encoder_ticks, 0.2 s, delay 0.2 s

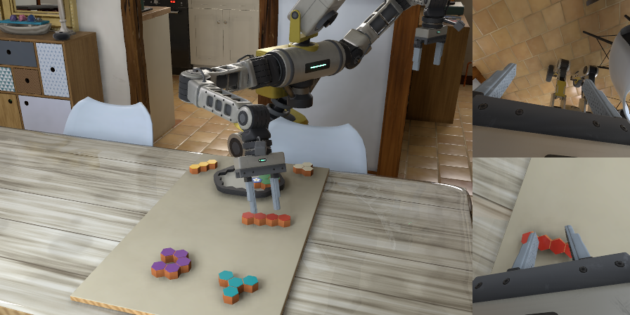R joints 112 77 -114 77 -95 64 22, 502 -569 69, 41 -16 -90, -36 -93 1, 45. L joints -15 132 39 108 134 -92 39, 352 265 249, 0 0 -100, 0 -100 0, 110. Torso joints 235. Base. Camera 1271 -1246 645, -72 56 -40, 61 79 -1
3325,2929,745,2927,970,2778,2301,45,1875,3549,2490,3280,3568,1004,2495,110,235,0,0,2048

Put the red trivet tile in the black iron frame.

3263,2800,787,2660,1184,2956,1708,45,1874,3549,2490,3280,3568,1004,2495,110,235,0,0,2048
